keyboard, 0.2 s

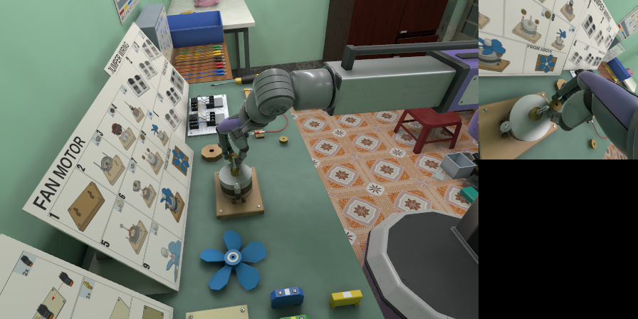R -44 452 540, 0 100 -1, -71 0 70, 17, tips 13 31 121, 24 64 123, 6 63 123, -8 29 71, -16 30 62. Base. Camera 538, -4 65 76, 100 7 0

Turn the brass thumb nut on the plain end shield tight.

> f1 s1 x2 thumb -1 -11 3 index 1 6 1 middle 0 6 1 ring 0 0 3 little -1 1 3
